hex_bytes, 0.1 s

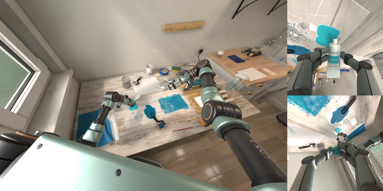R 183 501 476, -76 65 -3, -26 -35 -90, 9, tips 0 -12 145, 12 13 145, -12 15 145. L -99 678 458, 44 81 38, -62 -3 78, 25, tips 0 19 145, 12 -21 146, -12 -23 146. Base. Head 14 52. Camera 726, 0 79 61, 100 0 0

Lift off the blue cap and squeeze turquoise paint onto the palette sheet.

800800800800800800FFF8008008008008008008008008007FB809807800800800EB9800800800800800800800800800800800800800800
